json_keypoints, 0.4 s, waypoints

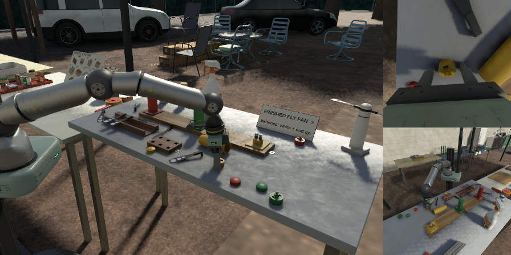R 788 -3 15, 14 -2 -99, 17 98 1, 60. Base. Camera 684 -920 566, 1 91 -41, 100 -1 0
{"arm": {"points": [771.2, -0.9, 133.4, 781.2, -42.7, 14.4, 795.2, 36.3, 14.9]}, "base": [0.0, 0.0, 0.000]}

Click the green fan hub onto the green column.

{"arm": {"points": [771.3, -1.1, 154.3, 781.2, -42.8, 35.3, 795.2, 36.2, 35.8]}, "base": [0.1, 0.0, 0.000]}
